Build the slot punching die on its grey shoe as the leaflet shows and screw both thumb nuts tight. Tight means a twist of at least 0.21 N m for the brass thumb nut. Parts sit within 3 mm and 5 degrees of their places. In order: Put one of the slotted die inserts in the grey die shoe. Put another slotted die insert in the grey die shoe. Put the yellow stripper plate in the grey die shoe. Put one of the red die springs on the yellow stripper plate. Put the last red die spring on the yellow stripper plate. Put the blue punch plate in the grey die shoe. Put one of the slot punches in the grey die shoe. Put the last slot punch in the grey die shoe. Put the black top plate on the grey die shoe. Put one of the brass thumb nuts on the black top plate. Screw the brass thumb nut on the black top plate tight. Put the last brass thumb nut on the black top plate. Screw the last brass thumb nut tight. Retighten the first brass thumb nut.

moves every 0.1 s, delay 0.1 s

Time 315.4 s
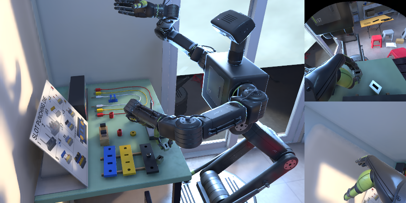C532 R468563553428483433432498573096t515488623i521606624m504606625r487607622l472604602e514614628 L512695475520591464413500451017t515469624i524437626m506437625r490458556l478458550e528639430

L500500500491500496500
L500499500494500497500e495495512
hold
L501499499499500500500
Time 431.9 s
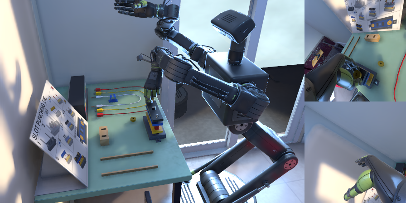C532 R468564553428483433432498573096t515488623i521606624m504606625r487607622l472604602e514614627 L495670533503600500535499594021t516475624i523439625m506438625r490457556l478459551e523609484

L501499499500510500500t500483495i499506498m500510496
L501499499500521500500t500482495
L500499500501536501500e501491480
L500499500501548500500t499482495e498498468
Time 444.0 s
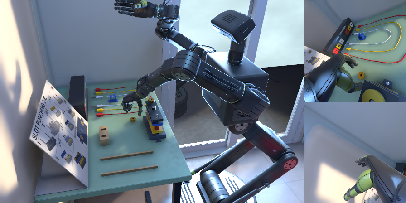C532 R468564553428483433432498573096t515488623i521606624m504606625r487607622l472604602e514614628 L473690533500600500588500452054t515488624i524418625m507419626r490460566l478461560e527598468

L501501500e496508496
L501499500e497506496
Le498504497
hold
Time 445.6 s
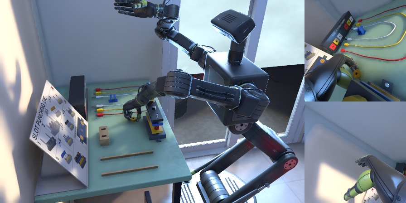C532 R468564553428483433432498573096t515488623i521606624m504606625r487607622l472604602e514614628 L472700533499600500589501455027t515476624i524433625m507435626r490460566l478461560e521614461

Lt500500499i500505500m500501499
Lt500497500i500501500m500503499
Lt501491498i500502499m500505498r500500499l500500499
L501497500t501486497i499504498m499506498r500500497l501500497
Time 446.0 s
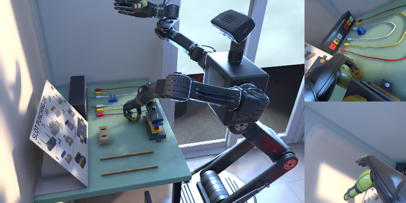C532 R468564553428483433432498573096t515488623i521606624m504606625r487607622l472604602e514614628 L472700533499600500589501455024t515476625i524437626m507437626r490460566l478461560e521615460

L501488500e501499496
L501477500i499505499m499507498r500500497l501499497e502498491
L501468498r500500497l501499497
L502460498500499501500r500500497
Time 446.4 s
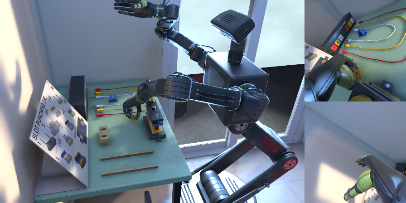C532 R468564553428483433432498573096t515488623i521606624m504606625r487607622l472604602e514614628 L472695534499600500589501455022t515474624i524436625m506438626r490460563l479461556e521615458

L505453495500494501500t501487497i499507498m500507497r500500497l500500498
L510452490501487501500t501486497r500500497l500500498e516468495
L516460483504479505500t501485496i499508497m500508496l500500498
L521471478508472510500r500499498l500499498
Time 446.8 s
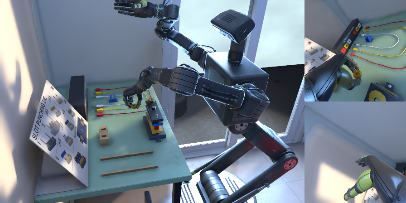C532 R468564553428483433432498573096t515488623i521606624m504606625r487607622l472604602e514614628 L474677531498600501593502464021t515474624i524437625m506439626r491460559l479460553e527604455

L524481476511470513500t501484496i499507498
L524487476512470514500
L523490475512468510500m500507497r499499499l500499499e508489501
L523490475511467503500e507489505
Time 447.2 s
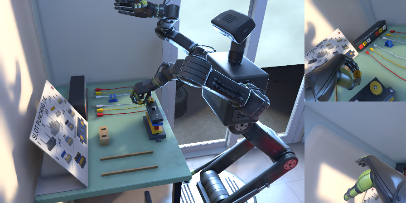C532 R468563553428483433432498573096t515488623i521606624m504606625r487607622l472604602e514614628 L483667522478597511597522507021t515474624i524437625m506439625r491459557l479459551e534594450

L521490476506467494500e506489506
L520490476502468486500r500498499e505491507
L519491478499469481500e503493507
L518491479497470479500e501496508
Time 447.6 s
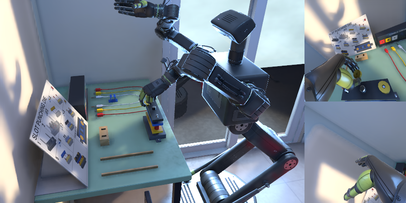C532 R468564553428483433432498573096t515488623i521606624m504606625r487607622l472604602e514614628 L492663512477597509583514554021t515474624i524437625m506439626r490458556l478458551e537590452

L518494480498472483500e500498508
L517499481498474488500
L513508486499481494500
L509515491500488498500
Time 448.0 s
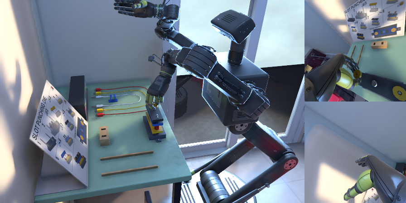C532 R468564553428483433432498573096t515488623i521606624m504606625r487607622l472604602e514614628 L500661503498600503555499584021t515474624i524437625m506439626r490457556l478458551e537588454

L505512495500494499500
L502506498
L501502499500499500500
hold
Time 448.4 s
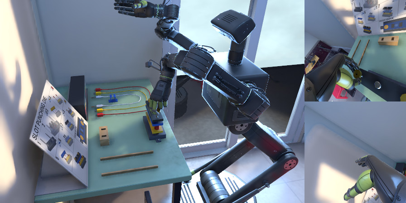C532 R468564553428483433432498573096t515488623i521606624m504606625r487607622l472604602e514614628 L503666501500600502545498589021t515474624i524437625m506439626r490457556l478458551e535590455

hold
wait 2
L502500500499500500500
L503501500498500499500
L503503500498500499500
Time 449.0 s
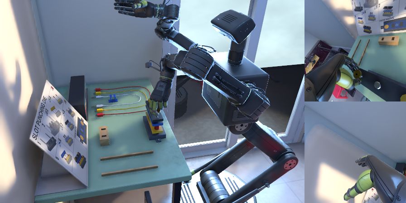C532 R468564553428483433432498573096t515488623i521606624m504606625r487607622l472604602e514614628 L503666501500600502544498590021t515474624i524437625m506439626r490457556l478458551e535590455

L501503499499500500500
L501503499
L501504499
L501505499
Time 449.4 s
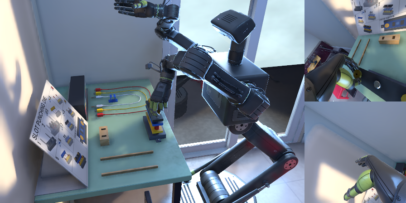C532 R468564553428483433432498573096t515488623i521606624m504606625r487607622l472604602e514614628 L503668501500600500544500590021t515474624i524437625m506439626r490457556l478458551e534591457

L501505499
hold
hold
hold
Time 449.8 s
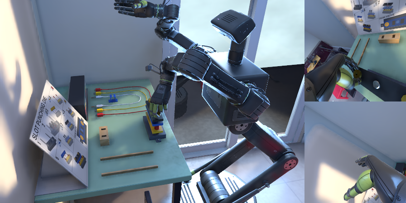C532 R468564553428483433432498573096t515488623i521606624m504606625r487607622l472604602e514614628 L503670501500600500544500590021t515474624i524437625m506439626r490457556l478458551e534592457

L501500499500510500500t500483495i499509497
L501500499500521500500t500482495m500508497
L501500499501536500500e508499475
L501500500501549500500
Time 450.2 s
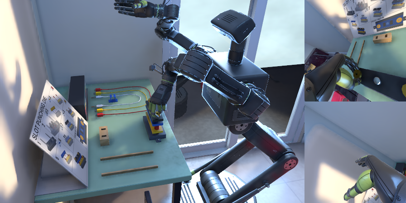C532 R468564553428483433432498573096t515488623i521606624m504606625r487607622l472604602e514614628 L503670501501600500562500578021t515474624i524437625m506439625r490457556l478458551e534592454

L501500500501555500500
L501500501501555500500e517515449
L501500501501555500500
L502500501500554500500
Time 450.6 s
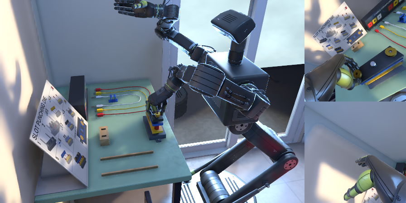C532 R468564553428483433432498573096t515488623i521606624m504606625r487607622l472604602e514614628 L502670501501600499599499510021t514473624i524437625m507439626r490457556l478458551e541595435

L502500500501550500500e520519462
L502500500501544500500
L502499501501541500500
L502500501501539499500
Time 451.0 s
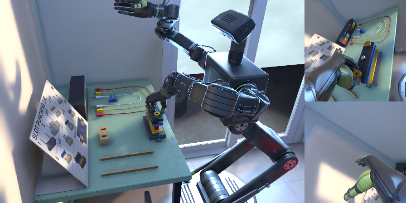C532 R468564553428483433432498573096t515488623i521606624m504606625r487607622l472604602e514614628 L502670501500600498582499442021t514473624i524437625m507438626r490457556l478458551e548603419

L502499500501538499500t503482495i498509497e495532487
L502499500501539500500
L502500500500541500500
L502499500500543500500
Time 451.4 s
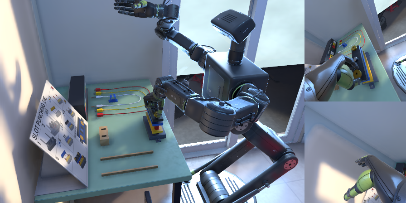C532 R467564553428483433432498573096t515488623i521606624m504606625r487607622l472604602e514614628 L502670502500600499537499407021t514473624i524437625m507438626r490457556l478458551e547616414

L503499500500547500500
L503500500500552500500
L503499500500555500500e470515532
L503499499500556500500
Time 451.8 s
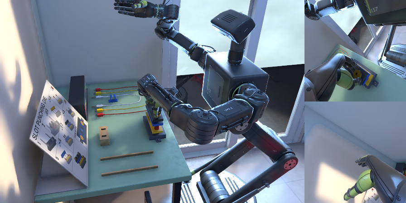C532 R467564553428483433432498573096t515488623i521606624m504606625r487607622l472604602e514614628 L503670502499600498466498406021t514473624i524437625m506438626r490457556l478458551e537627419

L502499499500556500500e472506542
L502499499500556500500
L502499499500556500500e481494542
L502499498499554500500e486477542
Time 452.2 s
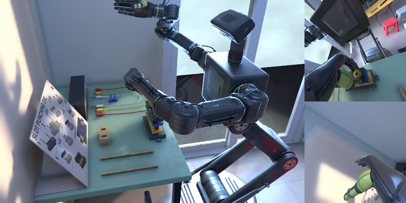C532 R468564553428483433432498573096t515488623i521606624m504606625r487607622l472604602e514614628 L503670502499600500408499461021t515474624i524437625m506439626r490457556l478458551e525631436

L502499498499537501500e493477528
L502499499499515501500
hold
L501499498
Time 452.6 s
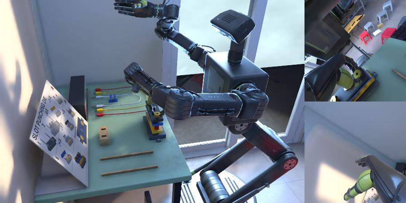C532 R468564553428483433432498573096t515488623i521606624m504606625r487607622l472604602e514614628 L504670502500600500400500504021t516474624i524437625m506440625r490457556l478458551e522624447

Lt500484496i499508498m500506498
L501499499499499501500t500493499i499503499m500502499
L501499499499498501500t500501500i500499500m500499500
L501499499499493501500t500503500i500497500m500497500
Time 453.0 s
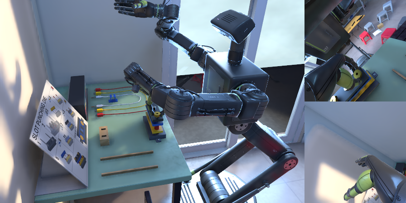C532 R468564553428483433432498573096t515488623i521606624m504606625r487607622l472604602e514614628 L504670502500600500400500503022t516475625i524437625m507439626r490457556l478458551e522624447

L501500499499486501500t500504500i500495500m500496500
L500500499500472501500t500511499i500488500m500483499r500501504l500501503e508498480
L500499498500457500500m500486499
L500498498500449500500t499504500r500502507l501502506e519497461
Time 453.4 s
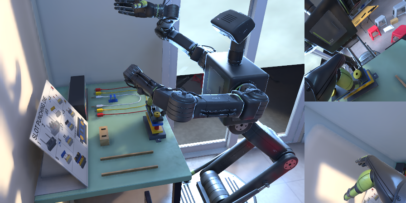C532 R468564553428483433432498573096t515488623i521606624m504606625r487607622l472604602e514614628 L503670502499600499404498473041t516483624i524427625m507427625r490458558l478459552e523624443

L501499499500447500500t499499500i500497500m500498500l500501504e523493460
L501498499500447500500r500500503l500500503
L501498499501447501500r500500502l500500502e530488463
L501498498501447501500r500500502
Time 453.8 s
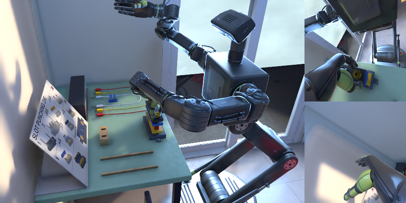C532 R468564553428483433432498573096t515488623i521606624m504606625r487607622l472604602e514614628 L503670502500600498451498413047t515484624i524423625m507422625r490459563l478460557e532622427

L501498498501447501500e533476474
L501498499501451501500r500500501l500500501
L502498500501456501500
L502500500503464501500e522466500
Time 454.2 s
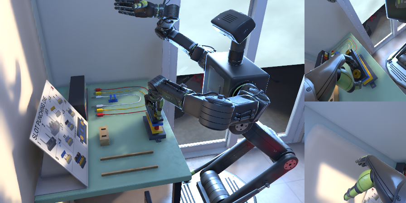C532 R468563553428483433432498573096t515488623i521606624m504606625r487607622l472604602e514614628 L503670501500600499523499403047t515484624i524423625m507422625r490459565l478461559e546612416

L503501497509480504500l501500501
L504503493515494507500
L504504490517499508500
L504503491515500508500
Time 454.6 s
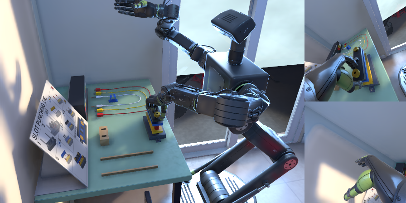C532 R468564553428483433432498573096t515488623i521606624m504606625r487607622l472604602e514614628 L504671500493599514547516413046t515484624i524423625m507422625r490459566l479461560e555607411

L503501495509500505500
hold
hold
hold
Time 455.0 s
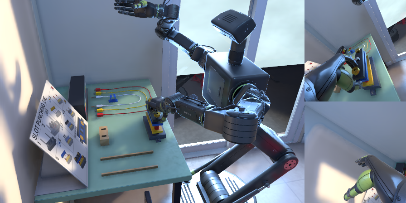C532 R468564553428483433432498573096t515488623i521606624m504606625r487607622l472604602e514614628 L504672499487596525545528415047t515484624i524422625m507422625r490459566l479461560e561615404

hold
hold
L501500501
hold
hold
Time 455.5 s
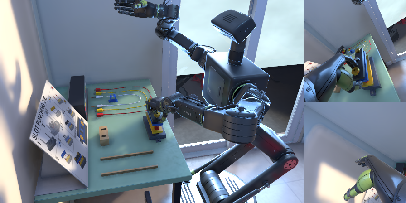C532 R468564553428483433432498573096t515488623i521606624m504606625r487607622l472604602e514614628 L504672499487596525545528415047t515484624i524422625m507422625r490459566l479461560e560615405

hold
L511499500
L520499500e511493497
L522499497e514495495
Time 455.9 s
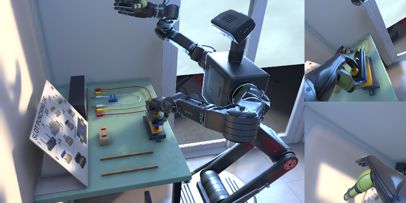C532 R467564553428483433432498573096t515488623i521606624m504606625r487607622l472604602e514614628 L507672499487596525545528416048t515484624i524422625m506419626r490459566l479461560e561615404

L518500493500501500500m500505499e515501493
L510500488m499507499e514508491
L501500485m499508499
L491500483m499508498
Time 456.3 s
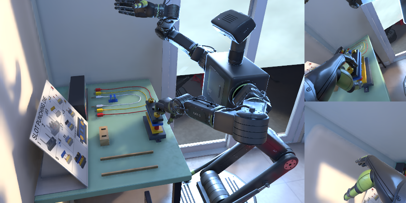C532 R468563553428483433432498573096t515488623i521606624m504606625r487607622l472604602e514614628 L513672497487596525544528415049t515484624i524422625m507419626r490459566l479461560e567615402

L482500482m498507498
L474500484m496506499
L472501490
L475502499m499497502
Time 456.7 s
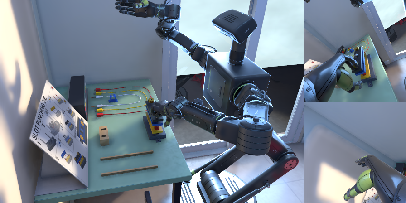C532 R469563552428483433432498573096t515488623i521606624m504606625r487607622l472604602e514614628 L507672490487596526544529415041t515484624i525428624m506428624r490459566l479461560e569620399

L481501507i499493501m500496501
L491500512i500490502m501496501
L501500516i500490501
L511500518i501491501e493483509
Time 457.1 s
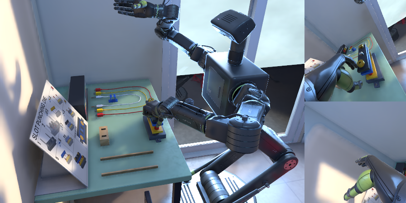C532 R467564552428483433432498573096t515488623i521606624m504606625r487607622l472604602e514614628 L500672492487596525545529415045t515484624i522425625m506424625r490459566l479461560e563620402

L519499517e498481507
L524499512
L524499507i501503500
L522500501i500505499
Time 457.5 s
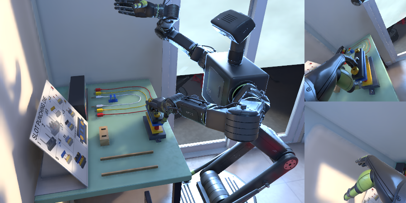C532 R468563553428483433432498573096t515488623i521606624m504606625r487607622l472604602e514614628 L507672499486596525545529415051t515484624i524418626m506418626r490459566l479461560e562614404

L517500494m500507498
L509500488m500507498
L500500485i500501500m499506498
L491500483
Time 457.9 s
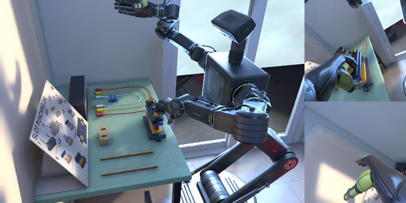C532 R468563553428483433432498573096t515488623i521606624m504606625r487607622l472604602e514614628 L513672496487596525544528415048t515484624i523422625m507420625r490459566l479461560e567614402

L483499483m498505499
L474499485e497506499
L473502492m498497502
L475502499m499496502
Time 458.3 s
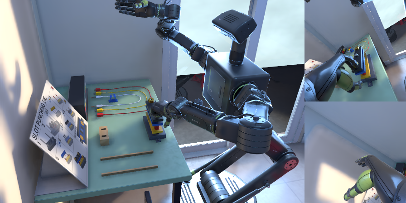C532 R469563552428483433432498573096t515488623i521606624m504606625r487607622l472604602e514614628 L507672490487596526544529415041t515484624i525428624m506427624r490459566l479461560e569619400

L482503506i499493501m500496501
L491500513i500490501
L501499517i501490501
L511499518i501491501
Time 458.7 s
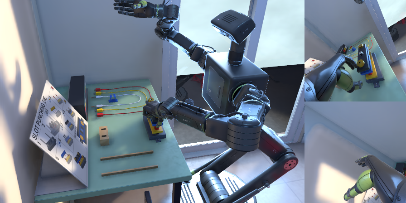C532 R467564552428483433432498573096t515488623i521606624m504606625r487607622l472604602e514614628 L500673493487596525545528415045t515484624i522425625m506423625r490459566l479461560e563619402

L518499516i502494501
L514499510
L506499504i501503500
Li500505500m501501500
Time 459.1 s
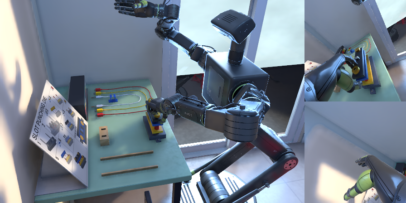C532 R468563553428483433432498573096t515488623i521606624m504606625r487607622l472604602e514614628 L504673498487596525545528415050t515484624i524417626m506421625r490459566l479461560e561614405

Lm501502500
L503499500
L511499502i500503499e504491502
L519500503e507486502
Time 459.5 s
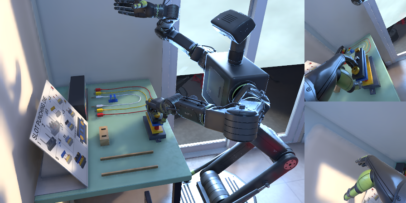C532 R467564553428483433432498573096t515488623i521606624m504606625r487607622l472604602e514614628 L505673498487596525545528415048t515484624i524421626m506421626r490459566l479461560e561614405

L522500500i500503499m501505499e511491498
L518499495i499500500m501508498e513500494
L510499488i500499500m500509498
L501500484
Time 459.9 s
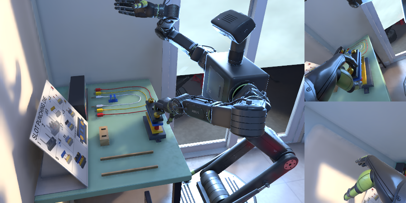C532 R468564553428483433432498573096t515488623i521606624m504606625r487607622l472604602e514615628 L512673498487596525545528415046t515484624i524423625m507422625r490459566l479461560e565610404

L491500484m499504499
L483499484
L476500487
L475501493m499496502
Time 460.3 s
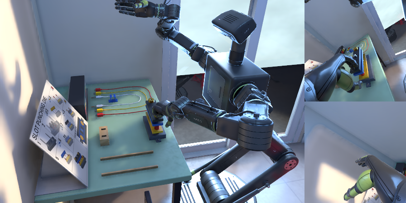C532 R468563553428483433432498573096t515488623i521606624m504606625r487607622l472604602e514615628 L509672491487596525544529415043t515484624i524423625m507430623r490459566l479461560e570617400

L476501500i499497501m499495502
L481500506i499492501m500496501
L491500512i500490502
L500499517i500489502e488485510
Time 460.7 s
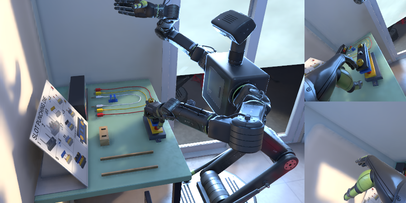C532 R468564552428483433432498573096t515488623i521606624m504606625r487607622l472604602e514615628 L501673491487596525545529415043t515484624i523428624m506424625r490459566l479461560e565620401

L511499518i501490501m500499500
L516498518498500500500
L511497516492500497500
L501495514486500494500i501503500
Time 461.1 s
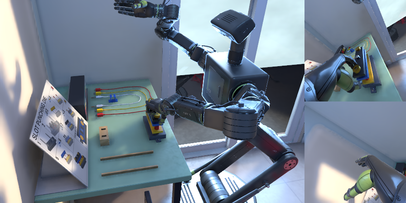C532 R468564553428483433432498573096t515488623i521606624m504606625r487607622l472604602e514614628 L504673498488597523545526415049t515484624i523417626m506422625r490459566l479461560e561613405

L496494512483500492500i500505500
L496495509484498492500
L498496505490488494500i500503499e496463533
L500498502497476498500e511449540
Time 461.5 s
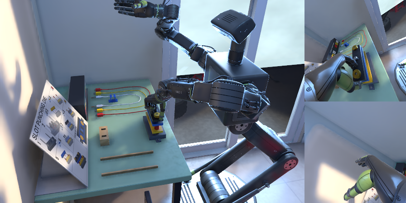C532 R467564553428483433432498573096t515488623i521606624m504606625r487607622l472604602e514614628 L503671502499600500550501413047t515484624i523421626m506422625r490459566l479461560e552599418

L502499501500471500500i500501500
L503499500500475501500
L501499499500479500500e520456564
L501499499500482500500e515473549
